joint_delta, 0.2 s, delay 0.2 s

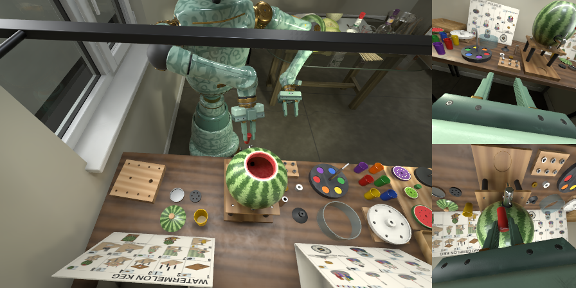R joints 114 19 -112 90 -131 82 -118, 608 -97 285, 56 -10 -83, 16 99 -2, 20. L joints 58 72 -97 122 -34 -40 -57, 479 247 146, 87 -39 -31, -41 -91 -2, 44. Torso joints 360. Base. Camera 958 -393 877, -51 23 -83, 40 92 1

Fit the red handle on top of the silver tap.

R490473502469498499508492 L500500500500498501501500 B500500500
